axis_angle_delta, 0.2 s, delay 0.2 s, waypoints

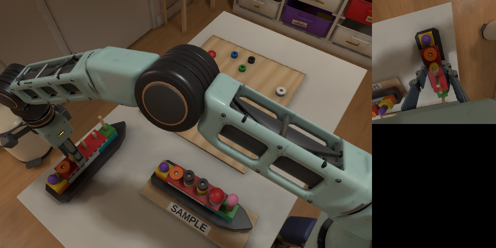R 689 161 107, 0 0 -100, 100 5 0, 45. Base. Camera 218 230 767, 35 -42 -83, -79 -61 -2

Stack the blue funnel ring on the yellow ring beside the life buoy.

position: 0.0 0.0 0.2; rotation: 0.20 -0.97 0.14 0.2; gripper: 4.4
